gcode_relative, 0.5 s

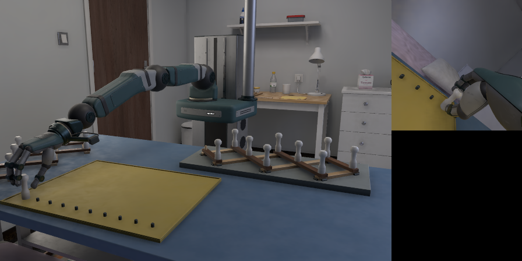R 941 57 827, 46 2 -89, 89 4 46, 33, tips 15 23 124, 24 71 125, 6 71 125. Base. Camera 1348 835 1127, -81 -55 -22, -56 83 -1

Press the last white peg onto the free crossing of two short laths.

G91 G1 X-1.0 Y-0.1 Z-3.1 A0.0 B0.0 C0.0 S24.8
M100 (thumb) 0.0 4.0 0.4
M100 (index) 0.1 -3.8 -0.3
M100 (middle) 0.0 -4.5 0.4
